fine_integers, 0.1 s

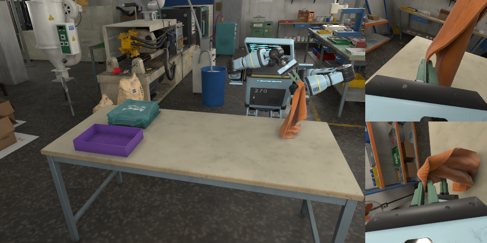R 585 137 338, 30 65 -70, 11 -75 -65, 10. L 572 193 162, 96 15 -25, 16 -99 1, 3. Base. Camera 2165 -114 788, -87 -25 -43, -26 96 -3
58502,13678,33782,-23847,-4,-4200,993,57170,19313,16169,-24027,-2030,-18665,266,0,0,0

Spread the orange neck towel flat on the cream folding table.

58527,13271,33982,-23877,-66,-4337,652,57262,19357,16564,-23942,-1557,-18638,36,0,14,0
